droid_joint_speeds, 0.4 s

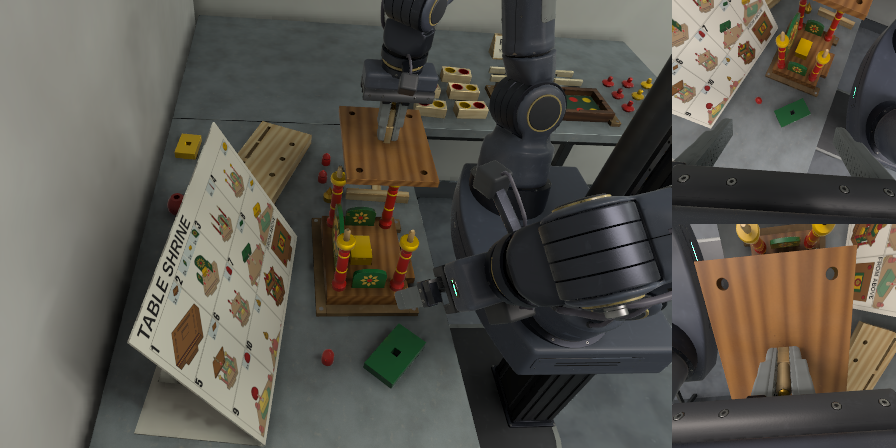R joints -8 14 30 107 -24 75 -43, 349 -87 1074, 0 -1 -100, 100 -1 0, 12. L joints -15 -12 -29 107 6 77 -88, 333 274 1125, 17 -50 -85, -95 -31 0, 110. Torso joints 515. Base. Camera 532 621 1587, -11 -69 -72, -99 6 10

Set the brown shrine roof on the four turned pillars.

[-0.30, 0.50, -0.01, -0.16, -0.21, -0.15, 0.41, 1.00, 0.00, 0.00, 0.00, 0.00, 0.00, 0.00, 0.00, 0.00, 0.000, 0.000, 0.000, 0.000]
